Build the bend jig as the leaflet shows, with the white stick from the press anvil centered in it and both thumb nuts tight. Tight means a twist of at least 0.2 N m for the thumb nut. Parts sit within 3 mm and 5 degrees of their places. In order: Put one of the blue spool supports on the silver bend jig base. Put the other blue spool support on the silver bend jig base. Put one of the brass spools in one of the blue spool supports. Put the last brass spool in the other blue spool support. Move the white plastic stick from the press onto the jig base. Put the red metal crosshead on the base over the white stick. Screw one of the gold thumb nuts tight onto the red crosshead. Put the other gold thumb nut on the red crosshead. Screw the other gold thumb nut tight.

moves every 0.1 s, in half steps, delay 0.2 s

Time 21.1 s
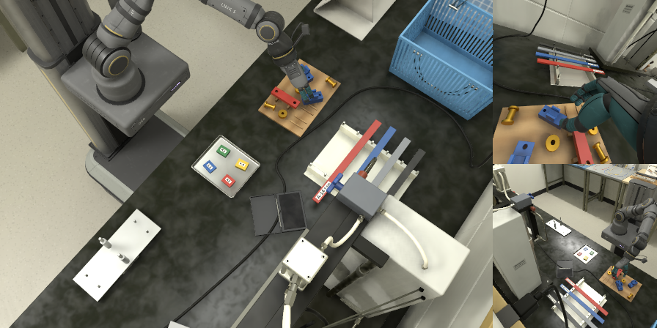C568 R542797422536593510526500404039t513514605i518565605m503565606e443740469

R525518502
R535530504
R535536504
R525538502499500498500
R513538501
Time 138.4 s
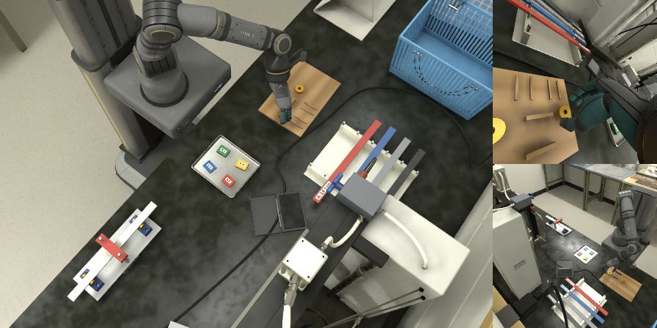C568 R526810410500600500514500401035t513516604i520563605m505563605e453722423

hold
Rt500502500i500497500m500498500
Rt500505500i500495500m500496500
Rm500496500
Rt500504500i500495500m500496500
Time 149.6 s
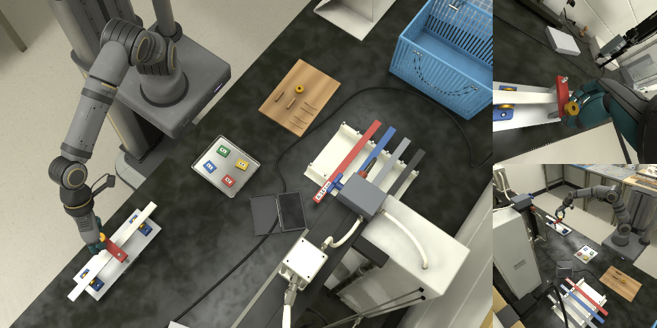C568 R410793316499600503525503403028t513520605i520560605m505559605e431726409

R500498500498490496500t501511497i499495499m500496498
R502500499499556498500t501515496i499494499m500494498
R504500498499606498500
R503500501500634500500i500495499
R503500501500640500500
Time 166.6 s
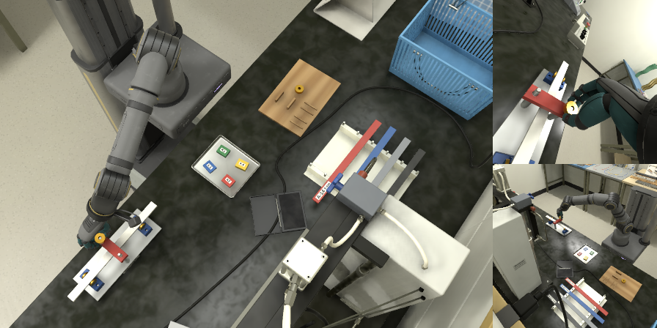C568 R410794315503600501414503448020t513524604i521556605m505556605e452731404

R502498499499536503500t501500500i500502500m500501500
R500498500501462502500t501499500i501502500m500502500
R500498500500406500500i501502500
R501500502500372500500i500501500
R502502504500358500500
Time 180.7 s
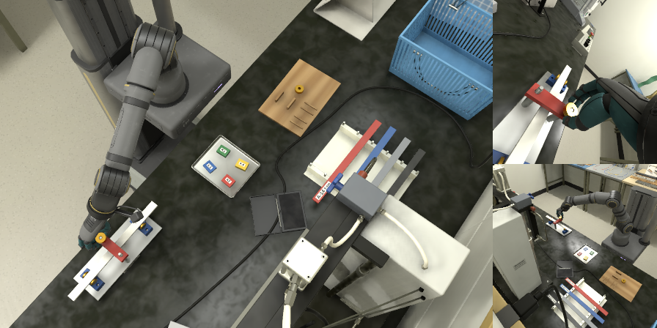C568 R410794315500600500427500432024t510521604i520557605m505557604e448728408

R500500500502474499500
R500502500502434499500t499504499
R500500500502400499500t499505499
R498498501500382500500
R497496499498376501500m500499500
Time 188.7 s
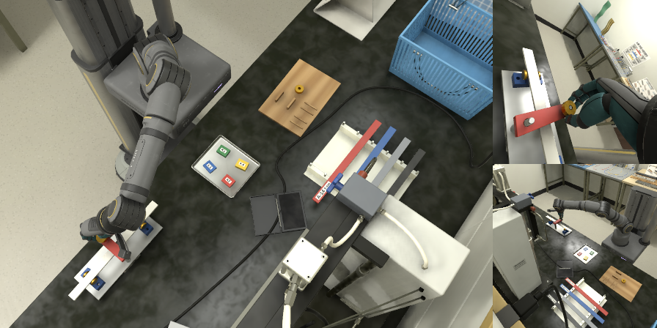C568 R410794317501600502400501505019t507525604i520558605m505554605e455742393

R500498496497376499500t502499500i500503500m500502500
R502498499500360500500t502498500i500504500m500503500
R503500501500358500500t501498500i500502500m500503500
R501500502498360501500
R500498500496366500500i500499500
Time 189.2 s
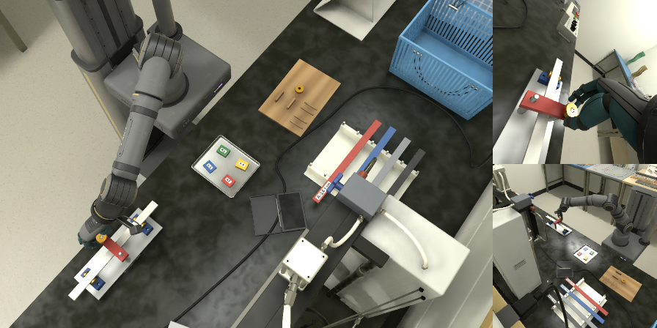C568 R410794315501600501417502444028t507520605i520561606m504558605e451731404

R500494500496372500500t503500500i500498500
R497490499494392500500t506508500i500493500m501495500
R498490496494430500500t505507500i500492499
Rt503506500i500498499m501495500
Rt501506498i499494498m500498499
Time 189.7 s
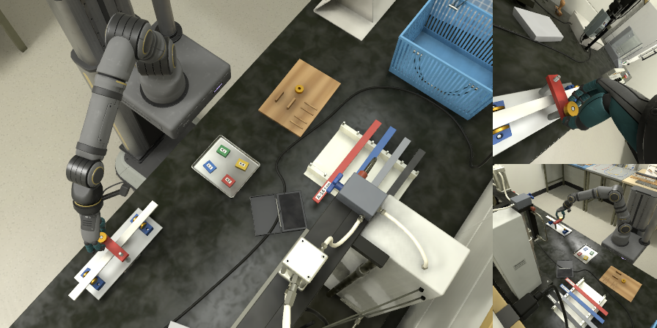C568 R410794316500600501488501401024t511521605i520559606m505557606e435724413

Rt502516495i499492498m500494497
Rt502521493i498489497m499492496
Rt503524492i499489497m499491496
Rt503526490i498489496m499490495
Rt503529488i498487496m500489495
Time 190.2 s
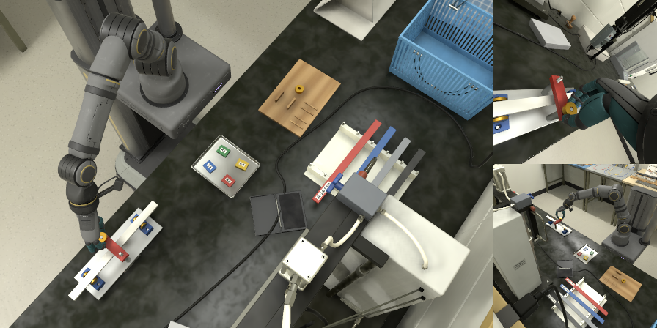C568 R410794316500600500498500400019t512522605i520554605m505554605e432724413

Rt504531486i498486495m500488494
Rt504531487m500488495
R501498497500508500500
R502498499500522500500t504530487
R502498499500536500500t504528488i497487496m500489495
R502498499502546499500t504527489i497488496m500490495
R502498499500550500500t504525490
R502498499500552500500t506524491i497489496m499489495
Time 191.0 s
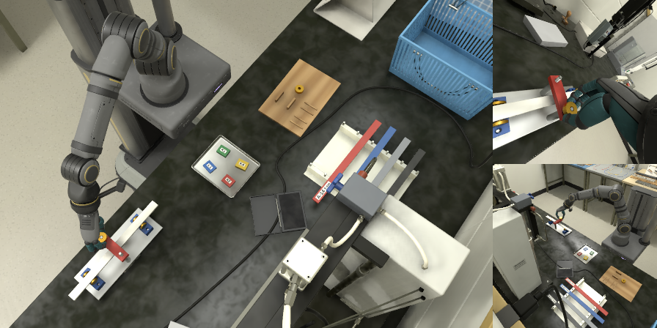C568 R410794316500600500490500401018t511523604i521554605m505554605e433724413

R500498500500552500500
R499498498500552500500t509523491
R499496498501548502500
R500498500501538502500t510524491
R500498500501528502500t511526490i497488496m499488495
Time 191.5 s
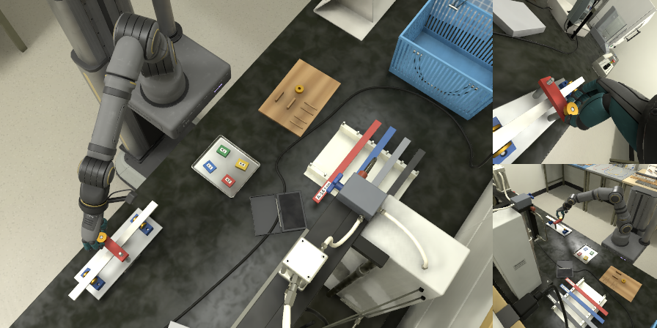C568 R410794316501600500457500410018t508524604i521554605m505555605e439724413

R502498499500522500500
R502498499500518500500
R504498498500518500500t512526490i497486495m500490496
R502498499500516500500
hold
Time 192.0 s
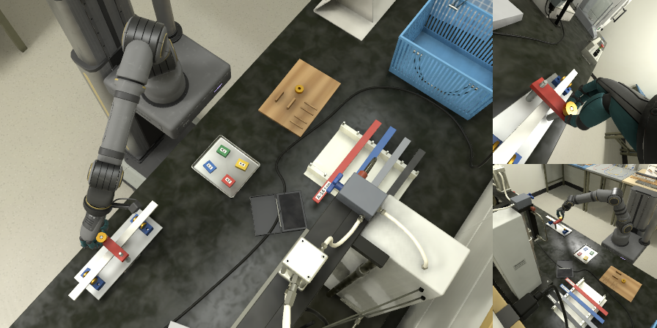C568 R410794316500600500440500420017t508524604i520554605m504553604e443725411

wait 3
Rt511521493i498489496m500493497
Rt505508498i499496499m500497499
Rt500499500i500501500m500501500
Rt500499500i500501500m500501500
R502498499t501498500i500502500m500501500
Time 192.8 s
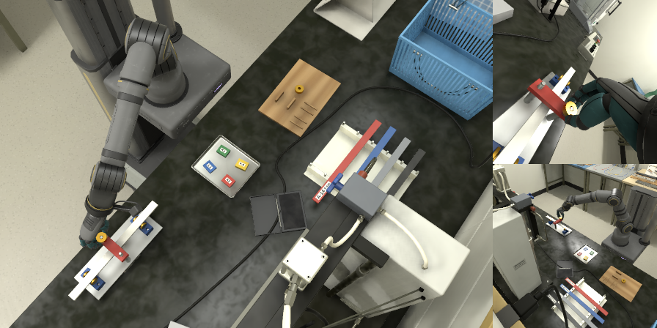C568 R410794316500600500434500424018t508524604i520555605m505553604e445726410

R502498499t501498500i500502500m500502500
Rt502494500i500505500m500505500
Rt504495500m500506500
Rt504497500i500502500m500504500
Rt503500500m501501500
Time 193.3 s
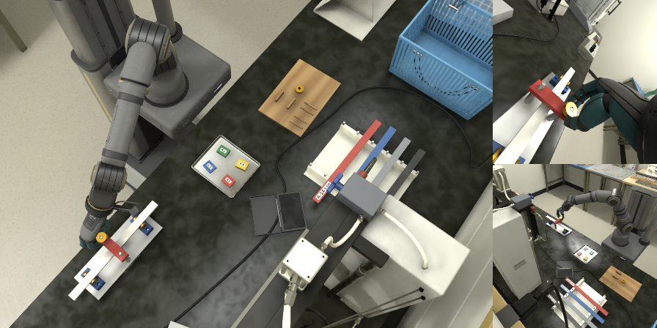C568 R410794316500600500434500425024t507521604i520558605m505557605e445726410

Rt502501500
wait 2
Rt501504500i500495500m500496500
Rt501509500m500491500
Ri500495500m500496500
Rt500500501i500495500m500496500
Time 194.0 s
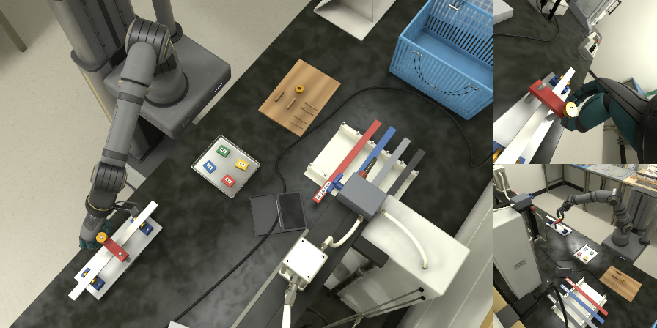C568 R410794316500600500434500425029t512518604i520560605m506560605e445726410

Rt500503499i500498499m500498499
Rt501515495i499493497m499492497
Rt502522492i498490497m499490496
hold
Rm500490496
hold
R499500498500504500500
R499500498500512500500
R499500498500520500500
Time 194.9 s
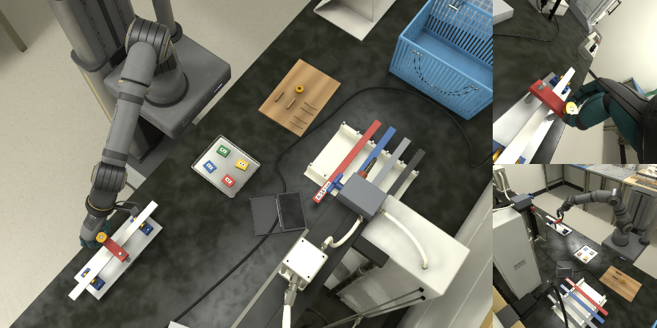C568 R410794316500600500434500425019t512523604i520555605m505555605e445726410

R500500500500524500500
R500500500500526500500
R500498500501528502500t504523492i498489497m499489496
R500498500501528502500t505526490i498488496m499487495
R500500500501528502500t507529488i498486495m499486494
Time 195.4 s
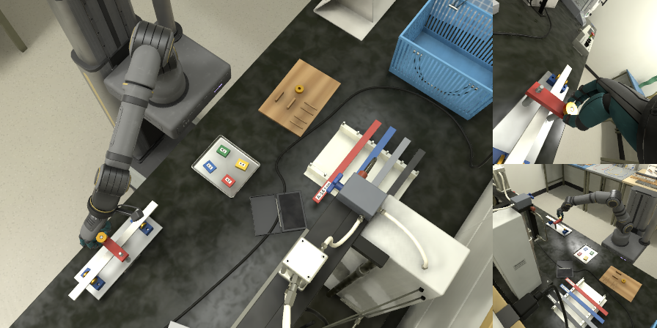C568 R410794316501600500426500433019t511523604i520555605m506555605e447727409

R498500501500526500500
R498500501500520500500m499485493
R498500501500516500500t509528488
R498498501500512500500
R498498501500510500500
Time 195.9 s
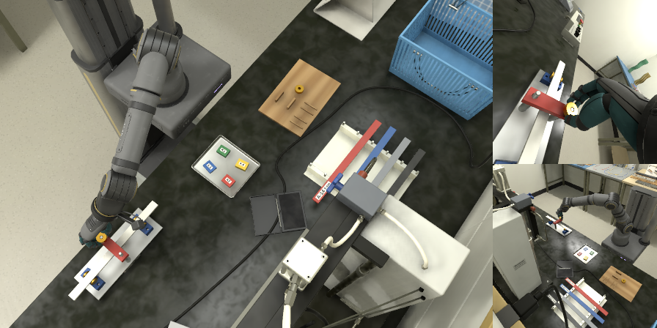C568 R410794316500600500415500447018t508524604i521553605m505555605e450729406

R498498501500510500500t511528489i497488496m500486494
R498500501500510500500
R498500501500510500500t512527489
R499500503500510500500
R500500500500500500500t513526490i497489496
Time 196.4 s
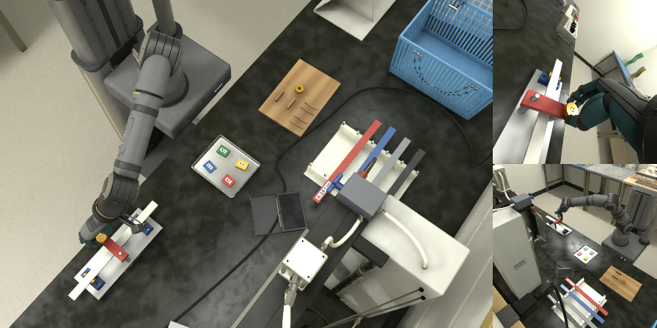C568 R410794315500600500412500453018t508524604i521553605m504555605e451730405

hold
hold
hold
hold
Rt512525491m500487495
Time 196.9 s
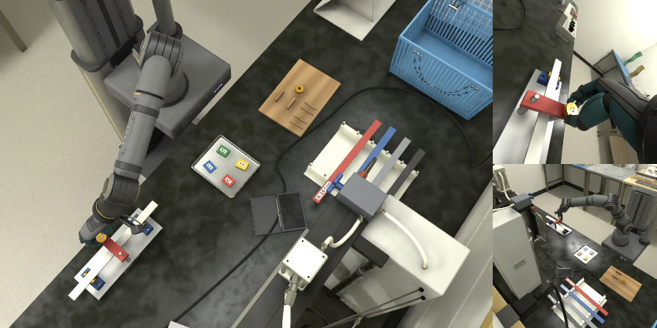C568 R410794316500600500412500453018t509523604i521553605m505555605e452731405

Rt506512497i498495498m500494498
Rt499500500i500501500m499500500
Rt500499500m500501500
Rt501499500i500501500m500502500
Rt501498500i500502500m500502500
Rt501497500i500503500m500503500
Rt503495500i500506500m500504500
Rt503497500i499504500m501502500
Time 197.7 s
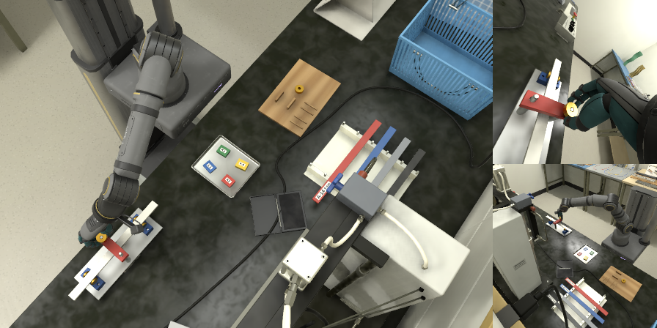C568 R410794316500600500411500454024t508520604i521556605m504558605e452731405

Rt503499500m501501500
hold
hold
R503478503500498500500
R507460506500494500500t501498500i500502500m500503500
R517448515500490500500
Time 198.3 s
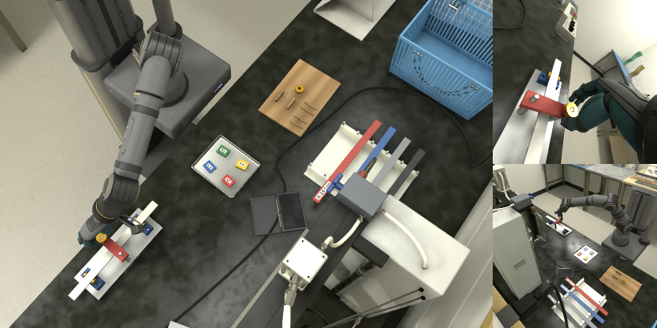C568 R410794316500600500411500454031t512517604i520561605m505560605e452731405

R529452529500486500500i500502500
R552470547500478500500
R572488568500472500500
R589504584500466500500
R600512593502462499500
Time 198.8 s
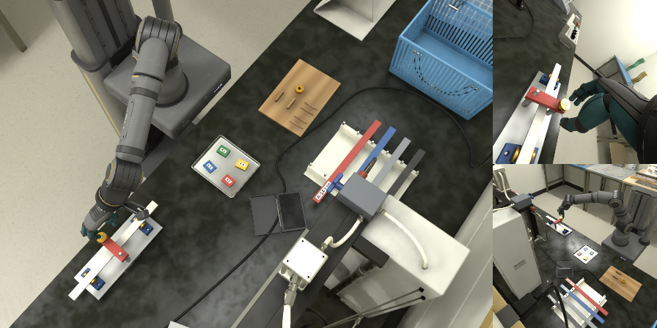C568 R416786321500600499416499446035t513516604i520563605m505563605e450726412

R603516596502460499500
R604516597502460499500
R605516599502460499500
R606514599502460499500
R606514599503460501500
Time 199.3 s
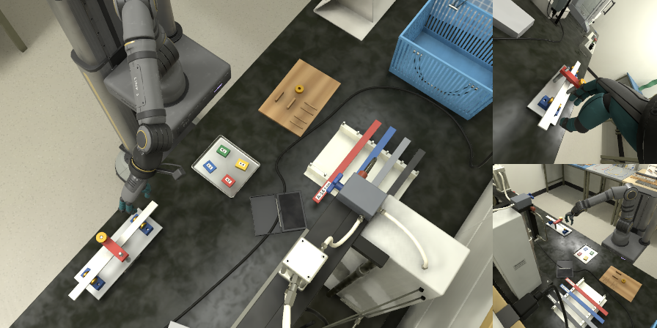C568 R433788337500600499431499428035t513516604i520563605m505563605e438719432

R604514597501462502500
R604514597500462500500
R604514597502462499500
R604514597502460499500
R604514597502460499500
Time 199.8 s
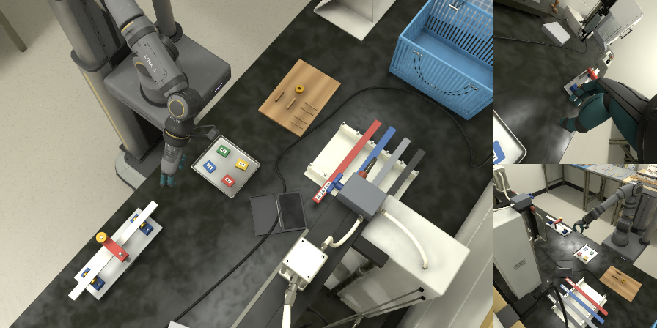C568 R456791358500600499455499411035t513515604i520563605m505563605e423720442

R605514599502460499500
R605514599502460499500
R605514599503462501500
R604514597503462501500e515496483
R604516597502460499500e524492479
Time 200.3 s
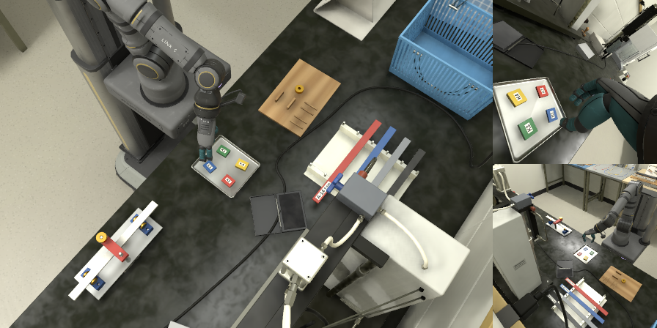C568 R477794377500600499481499402035t513515604i520563605m505563605e418721444

R606516597502460499500e533492482
R606516599502460499500e544490486
R606514599502460499500
R605514599502460499500
R605514599502460499500
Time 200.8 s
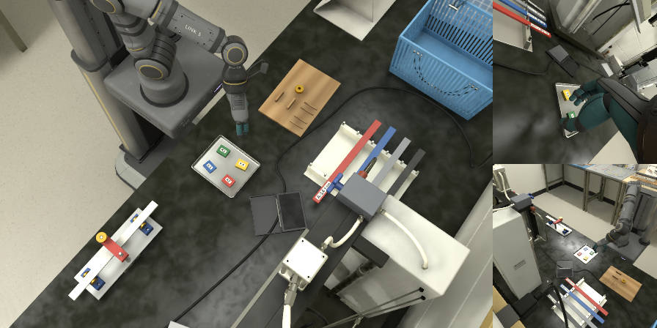C568 R498797396500600499508499400035t513515604i520563605m505563605e423720441

R605516599502460499500
R606516597502460499500
R603516596502462499500
R597514592502464499500
R583512578502468499500
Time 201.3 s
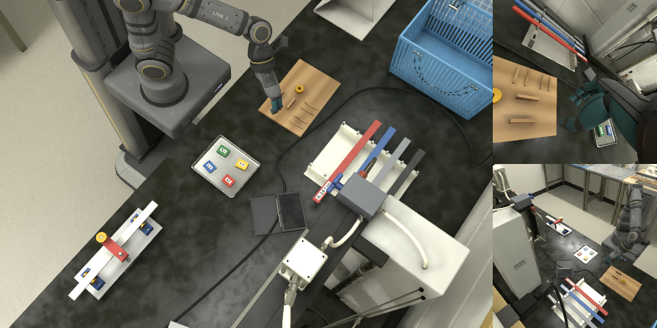C568 R519800415500600499534499406035t513515604i520563605m505563605e436718440

R564510560502476499500
R539506536502484499500
R520502517
hold
hold
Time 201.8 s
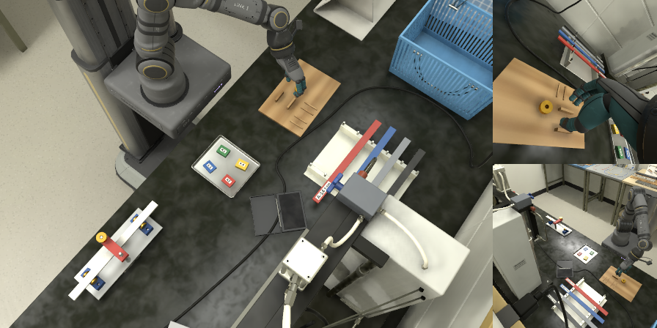C568 R533802428500600500550500414035t513515604i520563605m505563605e448719441

hold
hold
hold
hold
R498500496
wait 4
R510510504
R520520511
R528532514
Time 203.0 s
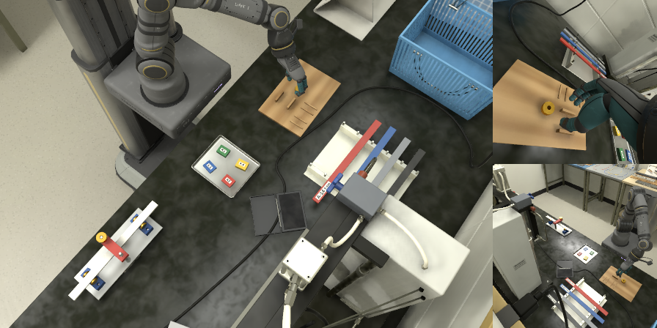C568 R534802428500600500551500414035t513515604i520563605m505563605e448719441

R528538514
R519538509
R511536506
R505534502
R502532499
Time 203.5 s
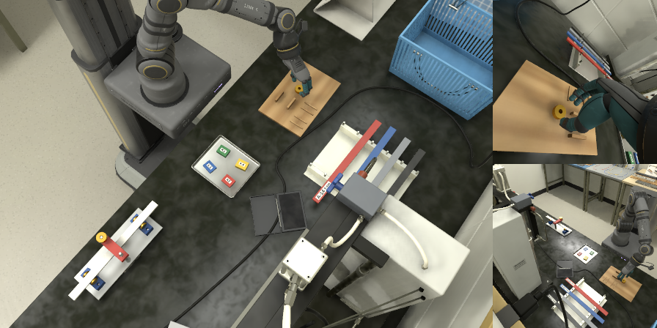C568 R538808431500600500551500414035t513515604i520563605m505563605e455721442

R499522498
hold
hold
Rt500502500i500497500m500497500
Rt500505500i500495500m500495500
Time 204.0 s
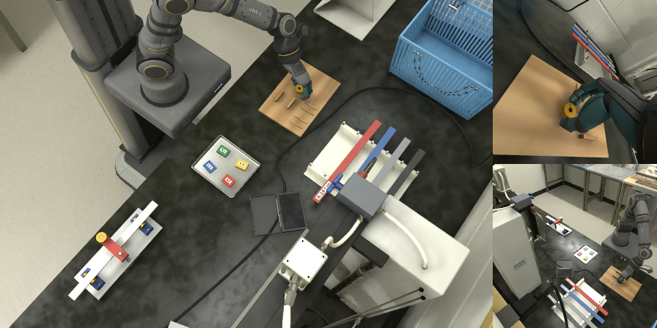C568 R539813431500600500551500414035t513515604i520563605m505563605e459722442

Rm500495500
Ri500495500m500495500
Rt500503500i500496500m500496500
Rt500503500m500497500
Rt500501500i500499500
